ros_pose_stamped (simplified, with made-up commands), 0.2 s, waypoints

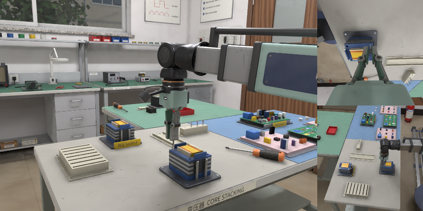R 620 88 117, 0 0 -100, 100 0 0, 8. Base. Camera 25 510 343, 83 -52 -19, -53 -85 2
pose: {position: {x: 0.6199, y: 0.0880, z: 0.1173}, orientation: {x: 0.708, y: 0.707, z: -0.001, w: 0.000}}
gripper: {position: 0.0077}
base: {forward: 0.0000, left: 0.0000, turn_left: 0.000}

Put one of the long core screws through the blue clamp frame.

pose: {position: {x: 0.6200, y: 0.0880, z: 0.1103}, orientation: {x: 0.708, y: 0.707, z: 0.000, w: 0.001}}
gripper: {position: 0.0004}
base: {forward: 0.0000, left: -0.0001, turn_left: 0.000}
